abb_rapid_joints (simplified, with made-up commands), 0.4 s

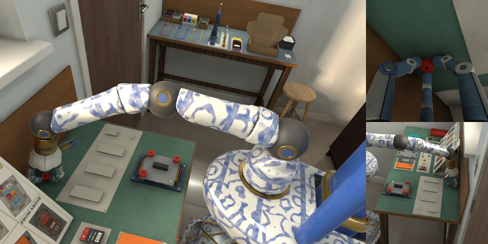R joints -4 80 42 42 -49 55 -95, 725 216 18, 23 8 -97, -63 78 -8, 23, tips 0 -19 147, 17 10 147, -17 10 147. Torso joints 542. Base. Camera 213 526 737, 18 -72 -66, -93 -35 13
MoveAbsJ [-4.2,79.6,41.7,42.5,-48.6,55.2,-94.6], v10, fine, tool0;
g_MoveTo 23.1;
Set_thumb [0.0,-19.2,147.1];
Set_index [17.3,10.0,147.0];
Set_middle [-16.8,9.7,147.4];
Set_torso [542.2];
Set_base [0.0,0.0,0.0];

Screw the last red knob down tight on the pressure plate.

MoveAbsJ [-4.1,79.4,41.7,42.7,-48.5,55.2,-94.6], v10, fine, tool0;
g_MoveTo 6.2;
Set_thumb [0.0,-10.5,142.6];
Set_index [6.7,3.9,141.0];
Set_middle [-5.2,3.2,140.9];
Set_base [-0.1,-0.1,0.0];
